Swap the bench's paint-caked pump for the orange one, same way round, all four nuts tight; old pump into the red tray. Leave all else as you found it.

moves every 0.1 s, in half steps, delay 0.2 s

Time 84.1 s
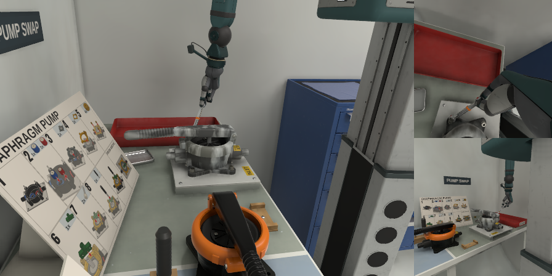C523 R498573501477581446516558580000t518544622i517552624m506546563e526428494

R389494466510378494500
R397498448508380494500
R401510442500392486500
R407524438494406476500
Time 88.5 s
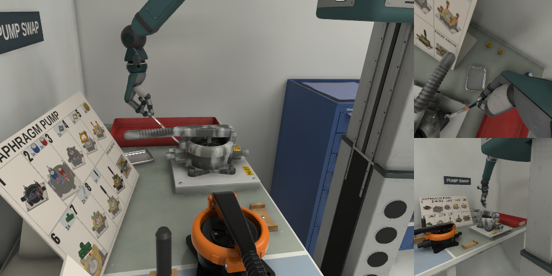C523 R457577478567574497426567501000t515546621i517553624m506546563e513463471

R488486504
R488476522502524504500
R507466562506566516500
R536470599508602518500
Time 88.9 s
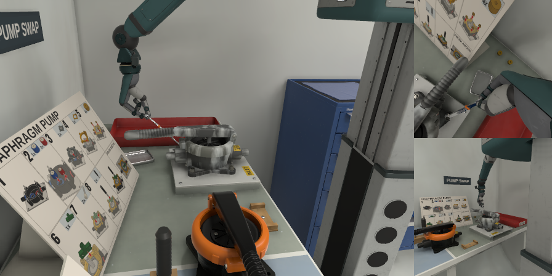C523 R455575476568574503427568493000t515546622i517553624m506546563e513468466

R560480619504618512500
R576498613500620502500
R592500594500620500500
R611500574500620500500
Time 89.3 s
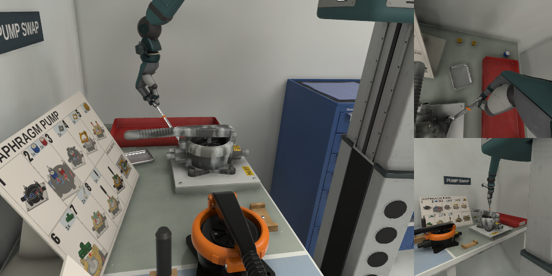C523 R463571494547580463436560549000t515546622i517553624m506546563e515449478

R629500554500620500500
R641502528498620500500
R644504497498620500500
R616502478498598498500t505522488
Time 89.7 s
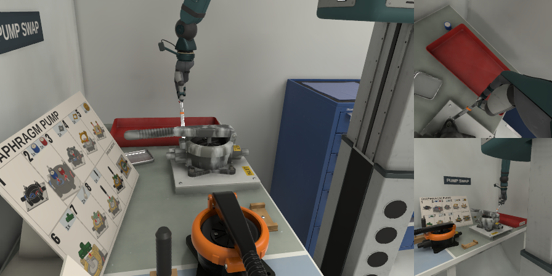C523 R484571508502580440496560580000t515546622i517553624m506546563e523436493

R562500481498552498500
hold
hold
hold
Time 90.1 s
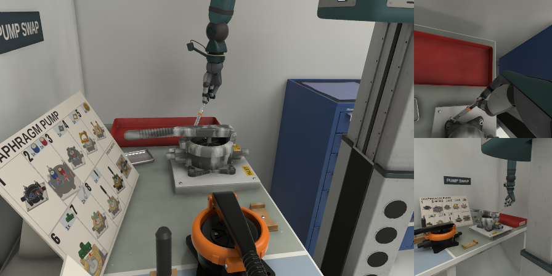C523 R502571506470580448539560570000t515546621i517553624m506546563e529427497

R502500498500500500500
R508500488502502504500
R513502468508502512500
R515506458510502516500
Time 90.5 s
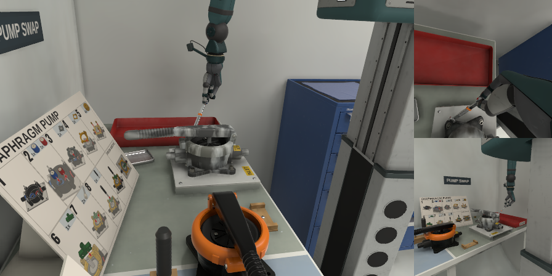C523 R502571505471580448539560570000t515546621i517553624m506546563e529427497

R507510466
R482510488504480502500
R438504513506432498500
R404496522508394496500
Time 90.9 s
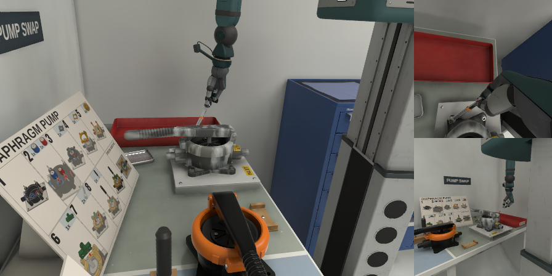C523 R504573499464580452534559573000t515546621i517553624m506546563e527427495

R390492508510378494500
R390494488508378494500
R385496466506376492500
R387504446502378488500
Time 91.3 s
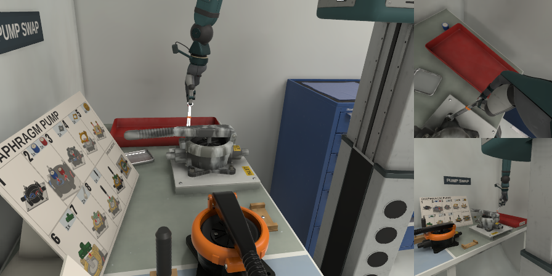C523 R486572501506583445477555581000t515546621i517553624m506546563e524431492

R387518428496380480500
R398526408492380476500
R426524387492378480500
R460516399492400488500
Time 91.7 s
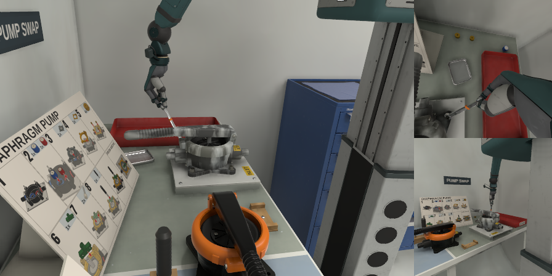C523 R465574490554579472429561536000t515545621i517553624m506546563e516446480

R487506448
R494494490
R488484504
R488474522502524504500
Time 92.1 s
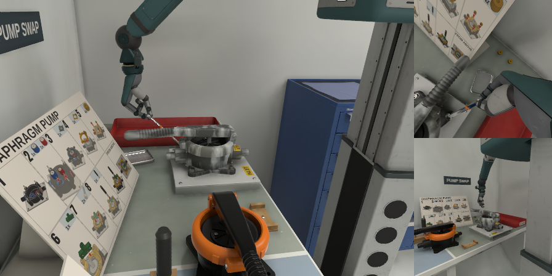C523 R457576476567574503426567493000t515545622i517553624m506546563e512464467

R511470562506568512500
R540472599506604516500t505522489i506471483
R560484615504618510500
R578494605502620504500
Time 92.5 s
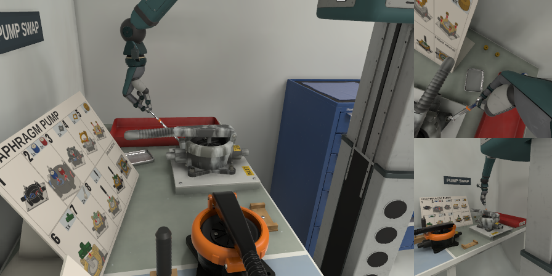C523 R457571483561578485424563519000t515545621i517553624m506546563e513457471

R592500588500620500500
R613500570500622500500
R629500548500620500500
R638502524498620500500
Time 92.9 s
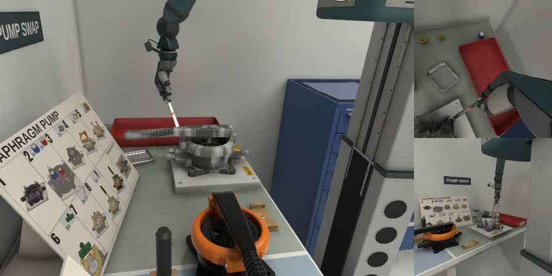C523 R472570502527580446464560572000t515545622i517553624m506546563e519441486

R640502494498618500500
R614502476498598498500
R562500479498554498500
hold
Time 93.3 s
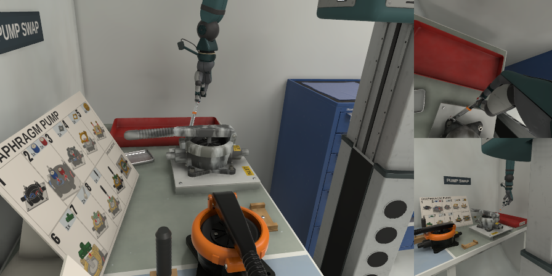C523 R499570506477580445530560574000t516545622i517553624m506546563e527428496

hold
hold
hold
R516506478506502510500
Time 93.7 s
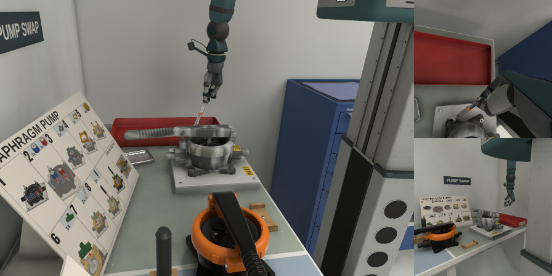C523 R503570504469580448540560569000t516545622i517553624m506546563e529426497

R523514460510504518500
R517516460508504514500
R500514478504494506500
R458508509504452498500
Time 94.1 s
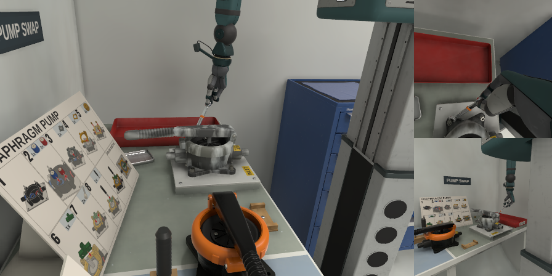C523 R505572499463580452537560571000t516545622i517553624m506546563e528426495

R414498526506406494500
R386496522506382490500
R382498504504378490500
R380502482502378488500
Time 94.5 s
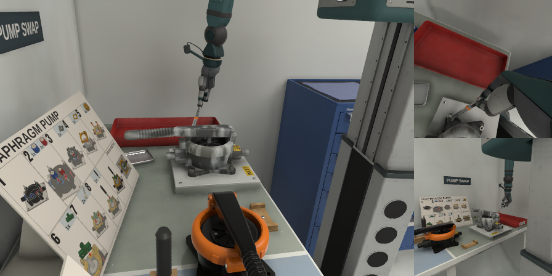C523 R495573501487582444504557582000t516545622i517553624m506546563e526429494

R385504458500378490500
R387512434498376488500
R400514410496376488500
R422516389496378488500
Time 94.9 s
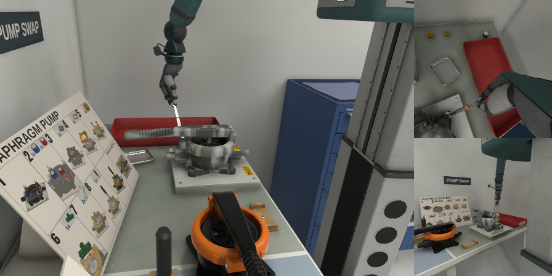C523 R472573498539582458443558558000t516545622i517553624m506546563e519439486

R454512383496386492500
R483506426496430496500
R498500476498478498500
R494490502t506523489
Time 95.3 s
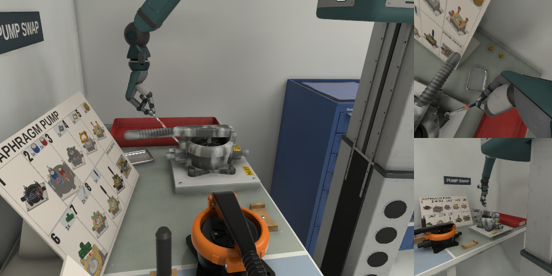C523 R458575478563577501423563498000t516545622i517553624m506546563e512456470

R488480510500512500500
R495472546502550506500
R520476586504592508500
R550488613502616506500
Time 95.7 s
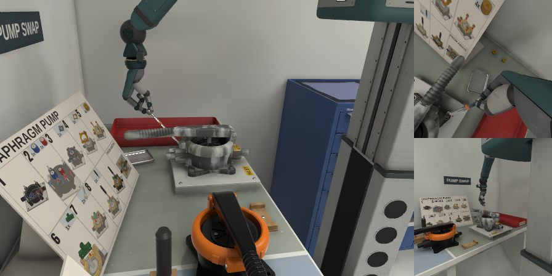C523 R457572478563577499423563500000t517544622i517552624m506546563e512456468

R572496611500620502500
R592500594500620500500
R607500572500620500500
R625500550500620500500
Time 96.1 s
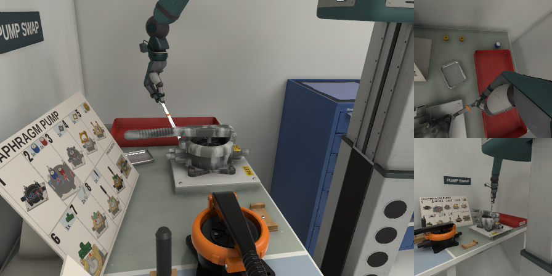C523 R467570499541580456446560559000t518544622i517552624m506546563e516446482

R637500528500620500500
R642500498500620500500
R632502474498612500500
R582502473498572498500
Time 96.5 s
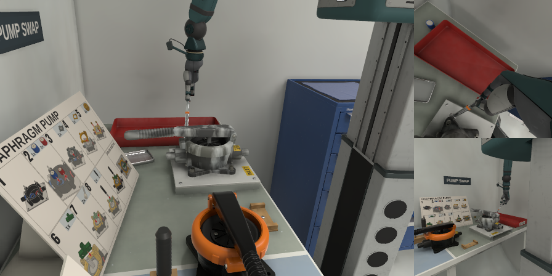C523 R491570507492580441509560579000t518544623i517552624m506546563e525432494

R530502485498528498500t502524488
hold
R500500500
hold
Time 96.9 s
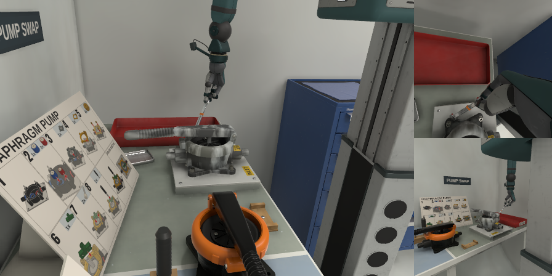C523 R504571504468580449542560568000t518544623i517552624m506546563e529426497

hold
hold
hold
hold
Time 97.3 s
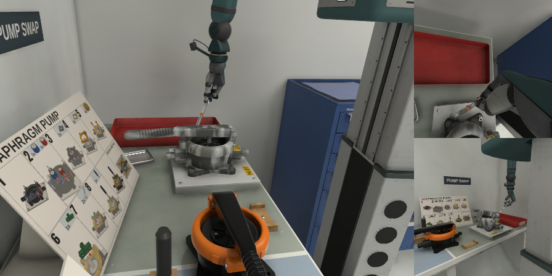C523 R504570504468580449542560568000t518544623i517552624m506546563e529425497

R500502480506492510500
R497504464512484518500
R497508466510486514500
R490510482504486506500
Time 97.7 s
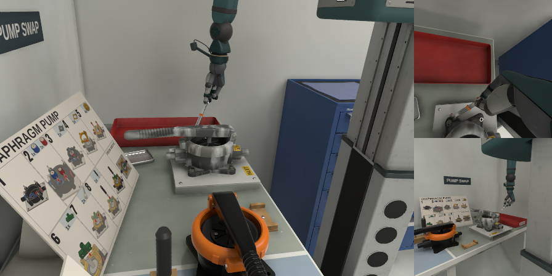C523 R504571501467580450537560571000t518544623i517552624m506546563e529425496

R456506507504450498500t501524488
R420496519508408496500
R394496510510382494500
R388496490510376494500
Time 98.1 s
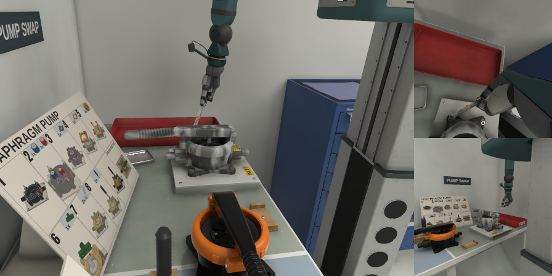C523 R499572500478581446515557581000t518544623i517552624m506546563e527427494

R387498472508376492500
R393502452506380490500
R397512440500388484500
R403526430494396476500
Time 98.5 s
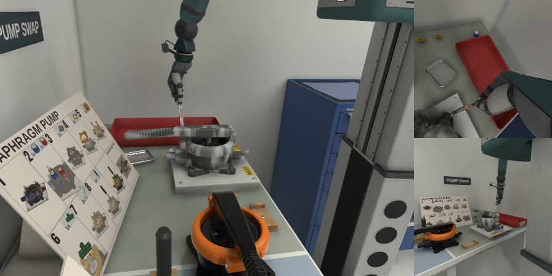C523 R480571499523584451455553572000t518544622i517552624m506546563e521433488

R416530411492394476500
R444526389492386482500
R472516412492414490500
R495506460
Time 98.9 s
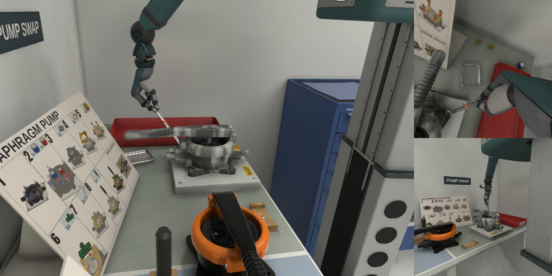C523 R459574484564576490425565511000t517544622i517552624m506546563e513454475

R496496496498496498500
R490486504t500524488
R495474530502532506500
R517466566508576516500
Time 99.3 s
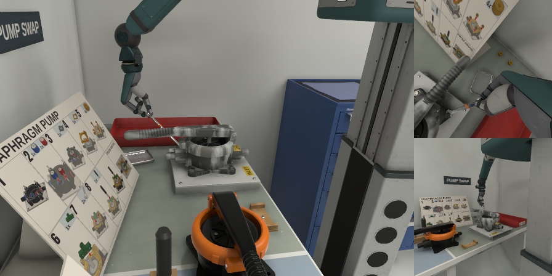C523 R457575476567574505427567490000t518544623i517552624m506546563e512464467

R544470599508608516500
R564482611504618510500
R578498605500620502500
R593500584500620500500
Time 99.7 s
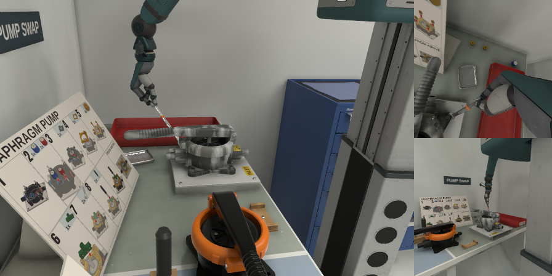C523 R461569490554580474428560535000t518544622i517552624m506546563e514449475

R611500564500620500500
R627500544500620500500
R636502520498620500500
R640502490498620500500
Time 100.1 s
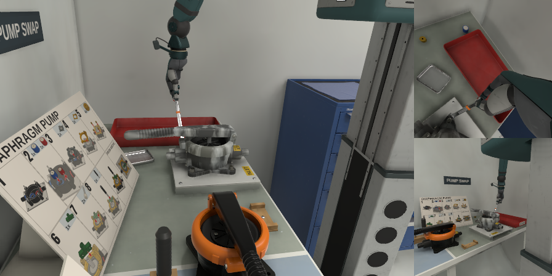C523 R480569505514580442480560578000t518544622i517552624m506546563e521436490

R602502476498590498500
R548500483498542498500
hold
R500502498500500500500
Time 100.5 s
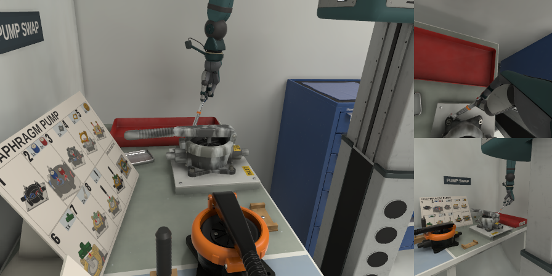C523 R502569504472580447535560572000t518544622i517552624m506546563e529425496

hold
hold
Rt499524488
hold
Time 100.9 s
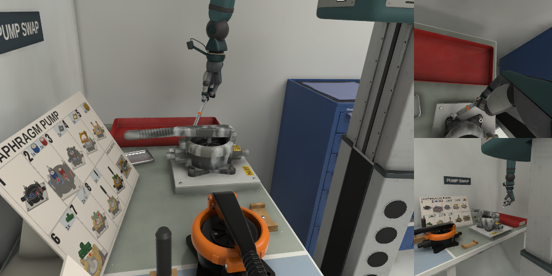C523 R502570504472580447536560571000t518544622i517552624m506546563e529425496

hold
R498500500
hold
hold
hold
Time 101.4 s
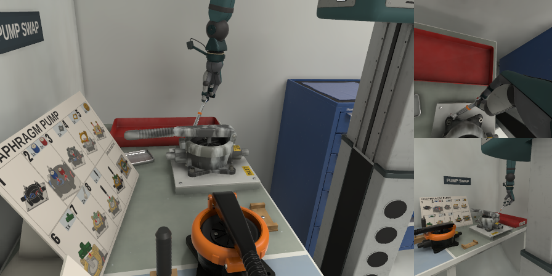C523 R502570503472580447536560571000t517544622i517552624m506546563e529425496

hold
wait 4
R510504482506498508500
R517508466510496516500t498524488
R511512466508496512500
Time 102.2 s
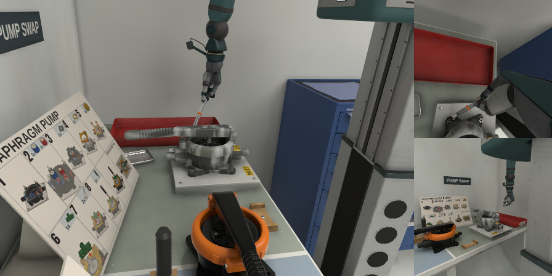C523 R502570503472580447536560571000t517544622i517552624m506546563e529425496

R496514482504490506500
R456508507504450498500
R418498519508406496500
R398494514510384494500
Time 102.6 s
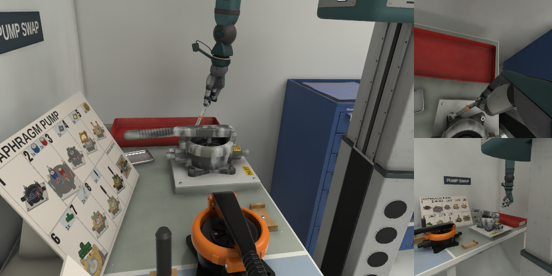C523 R504572498467580450530559575000t517544622i517552624m506546563e527426494

R392494494510378494500
R388498478506378492500
R387504456504378488500
R385516436498378482500
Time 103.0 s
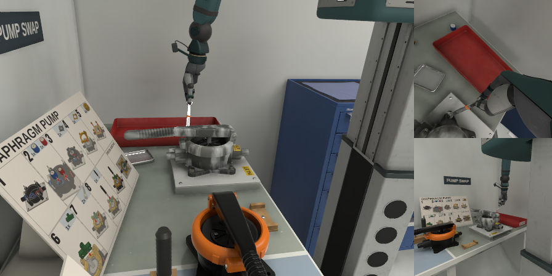C523 R486571500512584447470554579000t517544622i517552624m506546563e523431490

R395524418494380478500
R418524397492380480500
R450520391492388486500
R479510426494430492500
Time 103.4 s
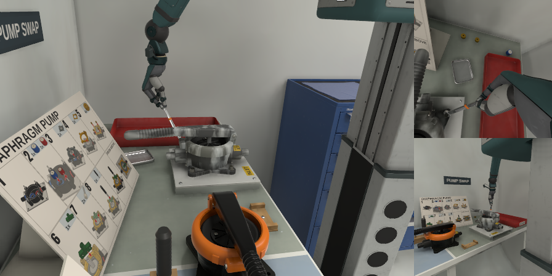C523 R464573490557579478426561529000t516544622i517552624m506546563e514450478

R496500476498478498500
R492486502
R486478510500510502500
R499472542504548508500
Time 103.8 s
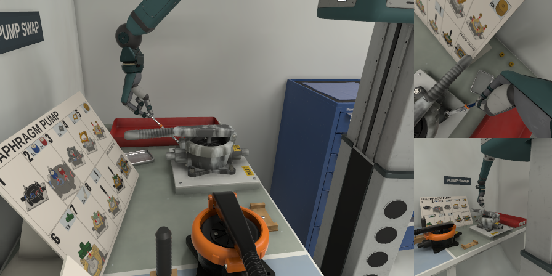C523 R458575476566575508426567488000t516544622i517552624m506546563e512462467

R528472586506592514500
R552478611506616512500
R572490609502620506500
R586498593500618502500
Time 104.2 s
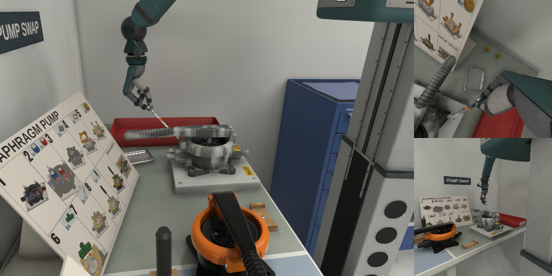C523 R458570484561578488423562515000t516544622i517553624m506546563e513453473

R601500574500620500500
R619500554500620500500
R633502534498620500500
R638502506498620500500
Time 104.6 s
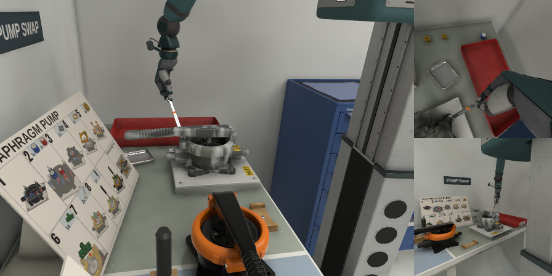C523 R473569502529580448461560570000t516544622i517553624m506546563e520439488

R626500480498612498500
R580500477498572498500
hold
R502502498
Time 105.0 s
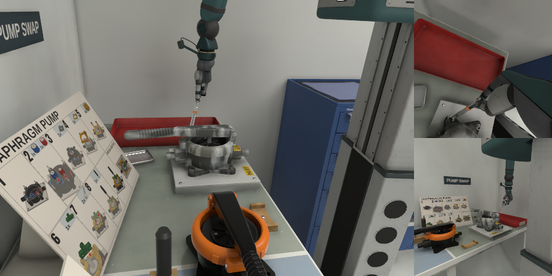C523 R498569505480580443526560576000t515544622i517553624m506546563e528426496

hold
R504502496500500502500
R516508480506506510500
R523516464510510516500
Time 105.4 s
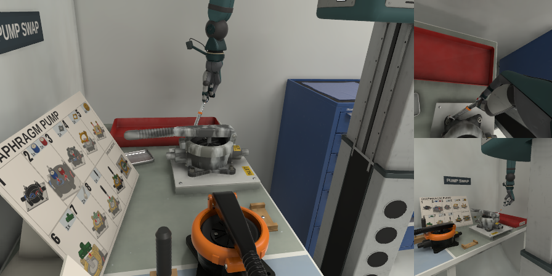C523 R502570504474580446535560572000t515544622i517553624m506546563e529425496

R515518466508508512500
R498516480504494506500
R458508509504452498500
R418500525506408494500
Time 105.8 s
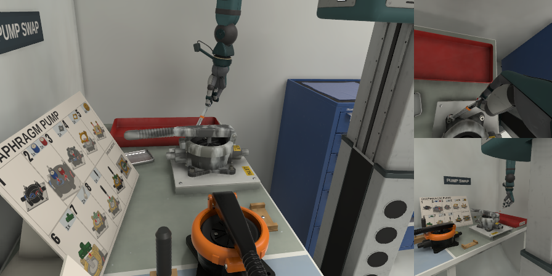C523 R505572499465580451534559573000t515544622i517553624m506546563e527426495

R388496524506382492500
R380498504504376490500
R382500482502378490500
R385504458502378490500
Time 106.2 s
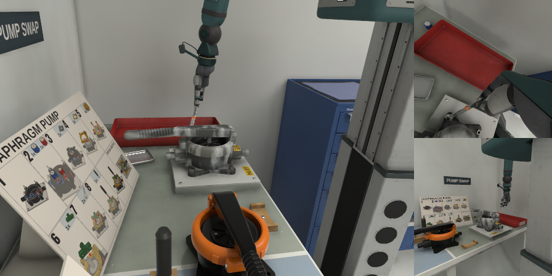C523 R492573502497582443492556582000t515545622i517553624m506546563e525430493

R387510436498378488500
R400514412496376488500
R424514391496378490500
R452512385496386492500
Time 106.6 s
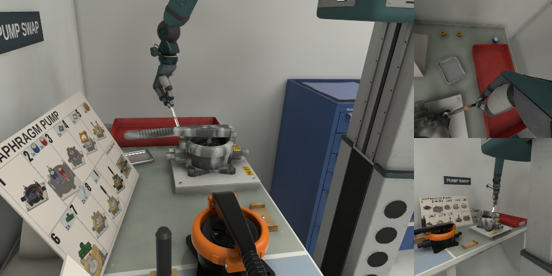C523 R469573495547581464435559548000t515544622i517553624m506546563e517445482

R477504428496430496500t502523488
R494496478498478500500
R492486504
R486478508500510502500
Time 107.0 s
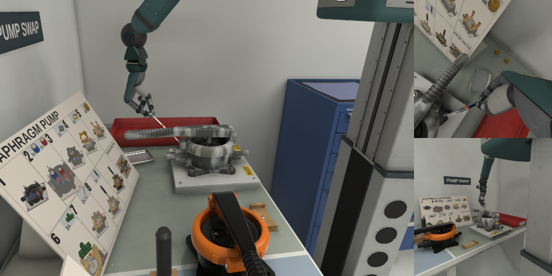C523 R458575477564577505424564492000t515544622i517553624m506546563e512458467

R495476546502550504500
R520478588504592508500
R548488615502616506500
R572492611502620504500
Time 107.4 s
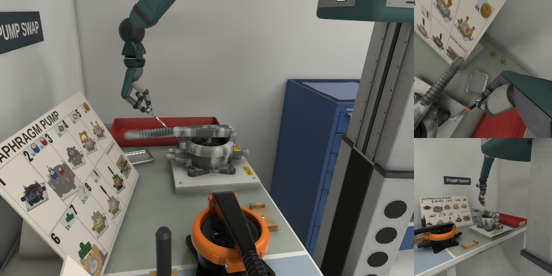C523 R456571480563578497422563503000t515544622i517553624m506546563e512455470

R590500594500620500500
R607500572500620500500
R625500552500620500500
R637500528500620500500
